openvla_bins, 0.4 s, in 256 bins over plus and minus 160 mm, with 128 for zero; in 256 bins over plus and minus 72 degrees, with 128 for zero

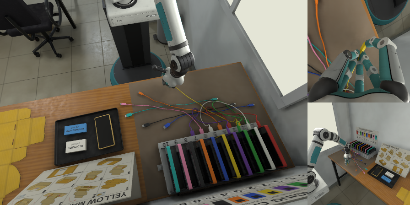R 85 -99 836, -9 23 97, 95 -27 16, 0, tips 0 -7 147, 38 -13 147, 8 1 150, -1 7 150, -8 -1 151. Base. Camera 1599, -2 -39 -92

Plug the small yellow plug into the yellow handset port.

128 127 125 129 128 128 6 128 128 128 128 128 128 128 128 128 128 128 128 128 128 128 128 128 128
